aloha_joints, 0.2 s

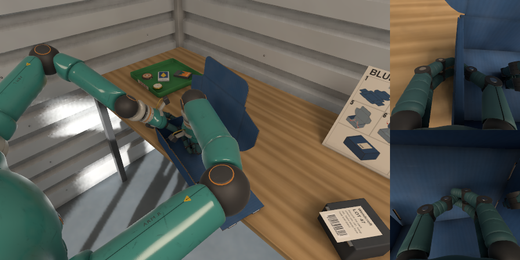R joints 127 42 -83 78 98 -77 -17, 604 1 818, 11 14 -98, 16 98 16, 0, tips 0 -1 143, 12 1 144, -12 3 146. L joints 131 69 -102 117 -136 54 -3, 640 117 835, 74 -17 -65, -22 -98 1, 4, tips 0 15 143, 12 -6 145, -12 -7 145. Torso joints 305. Base. Camera 198 -435 1424, 52 55 -65, 73 -69 0
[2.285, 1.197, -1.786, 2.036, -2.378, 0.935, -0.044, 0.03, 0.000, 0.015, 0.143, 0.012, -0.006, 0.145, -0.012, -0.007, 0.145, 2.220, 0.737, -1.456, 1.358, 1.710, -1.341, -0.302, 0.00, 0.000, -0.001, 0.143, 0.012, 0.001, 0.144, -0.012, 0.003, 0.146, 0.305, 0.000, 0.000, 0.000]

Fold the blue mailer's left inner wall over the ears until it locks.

[2.192, 1.176, -1.773, 2.065, -2.628, 0.987, 0.099, 0.00, 0.000, 0.009, 0.141, 0.012, 0.001, 0.142, -0.012, 0.000, 0.143, 2.208, 0.731, -1.465, 1.352, 1.706, -1.337, -0.309, 0.00, 0.000, 0.008, 0.139, 0.012, -0.007, 0.141, -0.012, -0.007, 0.141, 0.304, 0.000, 0.000, 0.000]
